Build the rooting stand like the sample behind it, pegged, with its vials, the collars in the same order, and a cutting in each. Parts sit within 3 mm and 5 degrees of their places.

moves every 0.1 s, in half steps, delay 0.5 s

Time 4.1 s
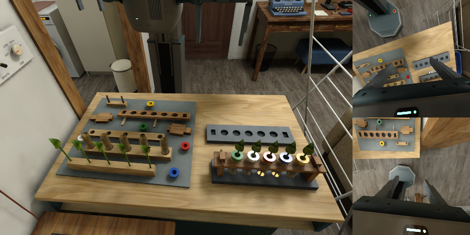C545 R410560468500600500403500525086e330503494 L532576410500600500597500475128e602522456

B507459461
R519494503498500501497 B504474475
B501490490
R522494496501500502497
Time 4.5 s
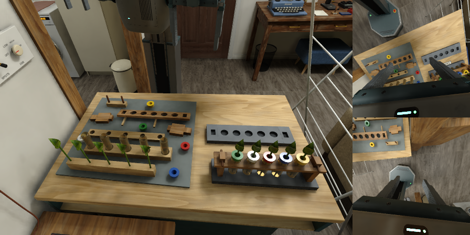C545 R389560475499600500406499534080e314504505 L505576406499600500594501466128e583522447

R512496497
R498500501501500502497
hold
R488502507499500498497
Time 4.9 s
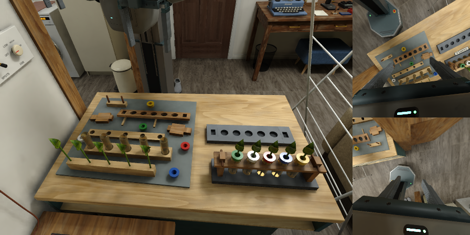C545 R364561486501600500410501543074e293503524 L473575405501600500590499457128e554522437

hold
R503498503500500500497
hold
R504498500500500500497
